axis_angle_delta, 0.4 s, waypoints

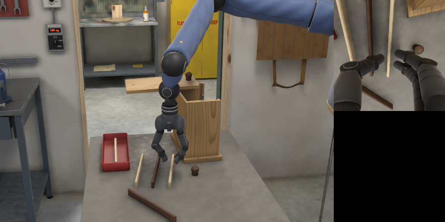R 773 45 82, -2 1 -100, -100 0 2, 22, tips 0 -23 177, 15 21 178, -15 21 178. Base. Camera 668 1509 797, 8 -94 -34, -100 -8 -1

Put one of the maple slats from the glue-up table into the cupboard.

position: 0.0 0.0 -5.7; rotation: 0.46 -0.51 -0.72 0.6; gripper: 2.2; thumb: 0.0 0.0 0.0; index: 0.0 0.1 0.0; middle: 0.0 0.0 0.0
base: 0.0 0.0 0.0
